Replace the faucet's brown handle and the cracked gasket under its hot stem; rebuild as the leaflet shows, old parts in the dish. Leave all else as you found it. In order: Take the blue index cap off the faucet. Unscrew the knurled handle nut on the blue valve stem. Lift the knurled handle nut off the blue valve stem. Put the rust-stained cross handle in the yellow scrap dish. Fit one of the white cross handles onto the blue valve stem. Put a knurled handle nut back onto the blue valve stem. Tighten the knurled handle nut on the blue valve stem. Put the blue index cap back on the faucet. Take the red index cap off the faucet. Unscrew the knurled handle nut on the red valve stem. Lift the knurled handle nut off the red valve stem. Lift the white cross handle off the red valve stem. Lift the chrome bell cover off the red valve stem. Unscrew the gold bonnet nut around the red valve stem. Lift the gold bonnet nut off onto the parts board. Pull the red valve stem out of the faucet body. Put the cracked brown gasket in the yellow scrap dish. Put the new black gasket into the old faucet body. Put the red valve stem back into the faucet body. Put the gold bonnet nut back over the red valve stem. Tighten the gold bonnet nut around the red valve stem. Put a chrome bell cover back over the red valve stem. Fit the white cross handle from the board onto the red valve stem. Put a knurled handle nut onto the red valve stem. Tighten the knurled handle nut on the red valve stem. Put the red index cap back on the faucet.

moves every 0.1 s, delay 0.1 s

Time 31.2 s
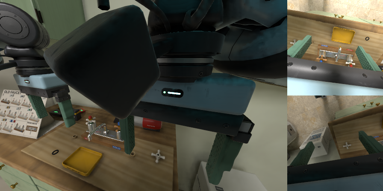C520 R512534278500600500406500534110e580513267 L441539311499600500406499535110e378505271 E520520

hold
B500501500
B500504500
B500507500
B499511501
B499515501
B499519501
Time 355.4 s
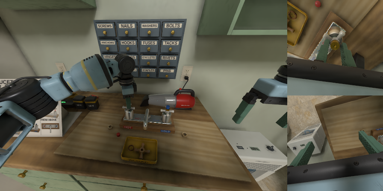C533 R588554300500600500401500513110e636527246 L483579353500600500464499593029e422539309 E507532

L500500501500445500500
L500500500501445500500
L500500500500444500500e499497499
L500500500500444500500
L500500500501444500500
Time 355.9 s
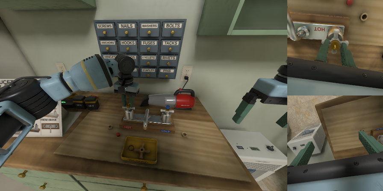C533 R588554300500600500401500513110e635527247 L483579353500600500401500516029e421538309 E507532

L500501500501445500500
L500500500500445499500e500497500
L500500500500444499500
L499499500501444500500
L500500500501445500500e499496499
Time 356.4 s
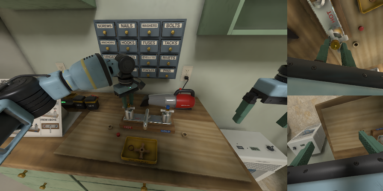C533 R588554300500600500401500513110e635526246 L483579353500600500436500423029e421537309 E507532

L500500500501445500500
L500500500500448500500
L500500500500467499500
hold
hold
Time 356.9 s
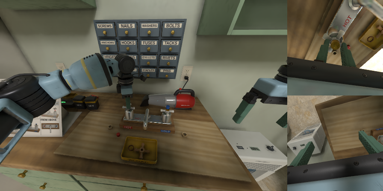C533 R588554300500600500401500513110e635526246 L483579353500600500521500402029e421536309 E507532

hold
L500500500500523501471
L500500500500546501500e502500501
L500501500499555500500
L500501500499555500500
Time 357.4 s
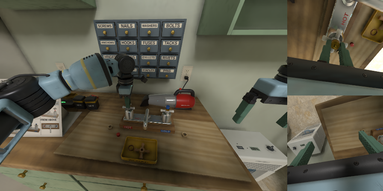C533 R588554300500600500401500513110e635527247 L482579353500600500489500401020e421536309 E507532

L500501500499556500500e500500500
L500501500499556500500
L500501500499555501500
L500501500500555501500
L500501500500556501500e500501500
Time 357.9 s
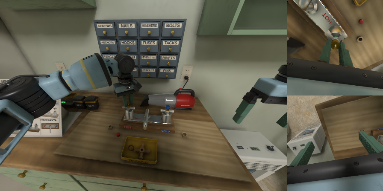C533 R588554300500600500401500513110e635526247 L483579353500600500409500459020e421537309 E507532

L500501500499556501500
L500501500499555501500
L499501500499556501500e499500499
L499501500500556501500
L499501500500555501500
